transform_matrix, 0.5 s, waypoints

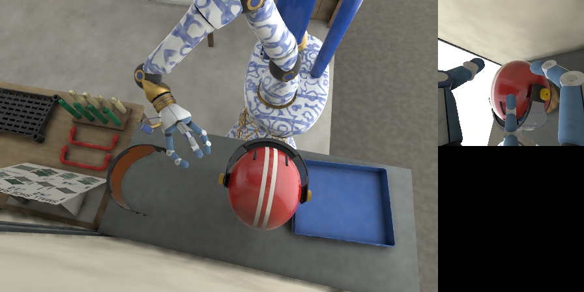R 466 -212 389, 69 66 -30, -16 -27 -95, 71, tips 0 -50 147, 35 20 147, -35 20 147. Base. Camera 664 -81 1012, -35 -11 -93, -20 98 -4
matrix: 0.706 -0.162 0.690 0.466 -0.704 -0.266 0.658 -0.212 0.077 -0.950 -0.302 0.389; gripper: 0.071; thumb: 0.000 -0.050 0.147; index: 0.035 0.020 0.147; middle: -0.035 0.020 0.147
base: 0.000 0.000 0.000

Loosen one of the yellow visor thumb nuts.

matrix: 0.904 -0.285 0.320 0.465 -0.390 -0.240 0.889 -0.211 -0.176 -0.928 -0.328 0.262; gripper: 0.044; thumb: 0.000 -0.032 0.146; index: 0.022 0.012 0.145; middle: -0.022 0.012 0.145
